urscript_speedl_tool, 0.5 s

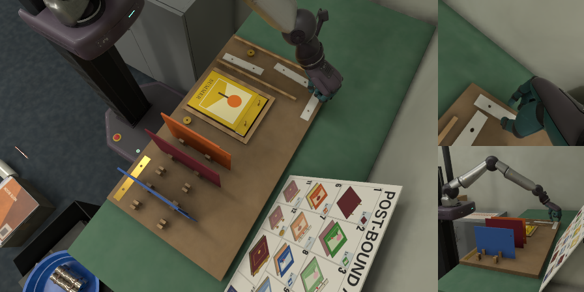R 271 644 399, 2 100 2, 85 0 -52, 14, tips 15 27 124, 15 68 125, 7 43 74, -10 40 66, -22 39 60. Base. Camera 702, -4 94 34, 100 4 0

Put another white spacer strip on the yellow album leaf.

speedl(in_tool([-0.003, 0.001, 0.014, 0.01, 0.00, 0.01]), a=5)
rq_move(218)
set_thumb([0.000, 0.000, 0.000])
set_index([0.000, 0.000, 0.000])
set_middle([0.000, 0.000, 0.000])
set_ring([0.000, 0.000, 0.000])
set_little([0.000, 0.000, 0.000])
set_base([0.000, 0.000, 0.000])
